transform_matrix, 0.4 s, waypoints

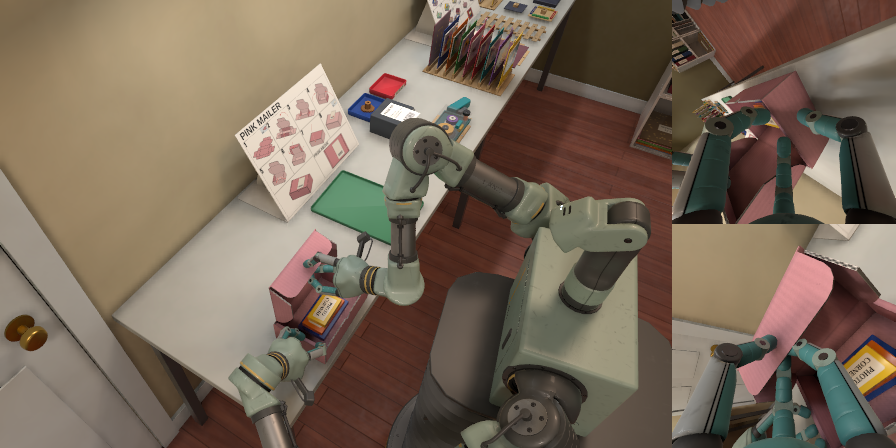R 525 -35 183, 91 -13 -40, -40 7 -92, 5, tips 0 -18 148, 5 3 147, -7 4 146. L 487 95 71, -10 -71 -70, 10 69 -72, 36, tips 0 26 147, 22 -14 146, -23 -13 146. Base. Camera 228 571 1105, 24 -62 -75, -93 -37 0
right matrix: -0.145 -0.395 0.907 0.525 -0.989 0.069 -0.128 -0.035 -0.012 -0.916 -0.401 0.183; gripper: 0.005; thumb: 0.000 -0.018 0.148; index: 0.005 0.003 0.147; middle: -0.007 0.004 0.146
left matrix: -0.990 0.102 -0.097 0.487 0.141 0.689 -0.711 0.095 -0.006 -0.718 -0.696 0.071; gripper: 0.036; thumb: 0.000 0.026 0.147; index: 0.022 -0.014 0.146; middle: -0.023 -0.013 0.146
base: 0.000 0.000 0.000

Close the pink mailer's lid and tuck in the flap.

right matrix: -0.149 -0.525 0.838 0.524 -0.989 0.077 -0.128 -0.036 0.002 -0.848 -0.530 0.189; gripper: 0.000; thumb: 0.000 -0.006 0.144; index: -0.003 -0.001 0.143; middle: 0.000 0.000 0.143
left matrix: -0.990 0.097 -0.102 0.487 0.141 0.701 -0.699 0.095 0.003 -0.706 -0.708 0.063; index: 0.024 -0.004 0.146; middle: -0.027 -0.006 0.147
